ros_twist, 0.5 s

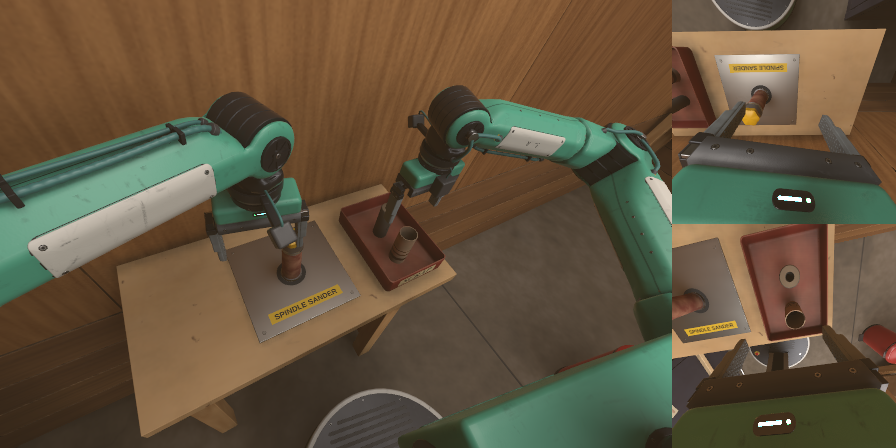R 493 -35 197, 1 0 -100, 20 -98 0, 110. L 445 276 225, 1 0 -100, -1 100 0, 110. Base. Camera 161 296 638, 57 -28 -77, -29 -95 13

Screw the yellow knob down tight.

right_twist: {linear: {x: 0.001, y: 0.000, z: 0.000}, angular: {x: 0.00, y: 0.00, z: 0.00}}
right_gripper: {position: 0.110}
left_twist: {linear: {x: -0.023, y: 0.023, z: 0.008}, angular: {x: -0.01, y: 0.01, z: 0.04}}
left_gripper: {position: 0.110}
cmd_vel: {linear: {x: 0.000, y: 0.000}, angular: {z: 0.000}}
